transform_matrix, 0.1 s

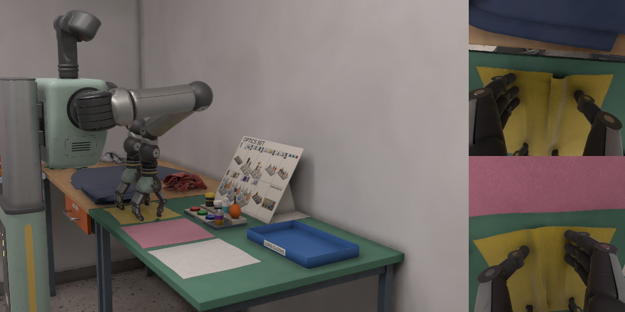R 332 38 18, -2 1 -100, -100 1 2, 57, tips 0 -39 145, 23 37 147, 0 37 146, -23 36 147. L 337 218 18, -2 0 -100, 100 -1 -2, 91, tips 0 55 145, 23 -57 147, 0 -54 147, -23 -54 147. Base. Camera -375 -1784 566, 50 85 -17, 86 -51 0
right matrix: -0.007 -1.000 -0.019 0.332 -1.000 0.007 0.007 0.038 -0.007 0.019 -1.000 0.018; gripper: 0.057; thumb: 0.000 -0.039 0.145; index: 0.023 0.037 0.147; middle: 0.000 0.037 0.146; ring: -0.023 0.036 0.147
left matrix: 0.011 1.000 -0.017 0.337 1.000 -0.011 0.001 0.218 0.001 -0.017 -1.000 0.018; gripper: 0.091; thumb: 0.000 0.055 0.145; index: 0.023 -0.057 0.147; middle: 0.000 -0.054 0.147; ring: -0.023 -0.054 0.147
base: 0.000 0.000 0.000

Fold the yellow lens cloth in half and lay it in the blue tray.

right matrix: -0.007 -1.000 -0.025 0.332 -1.000 0.007 0.007 0.038 -0.007 0.025 -1.000 0.017; gripper: 0.059; thumb: 0.000 -0.038 0.145; ring: -0.023 0.037 0.147
left matrix: 0.011 1.000 -0.023 0.339 1.000 -0.011 0.000 0.218 0.000 -0.023 -1.000 0.016; gripper: 0.124; thumb: 0.000 0.080 0.140; index: 0.023 -0.065 0.146; middle: 0.000 -0.065 0.146; ring: -0.023 -0.065 0.146
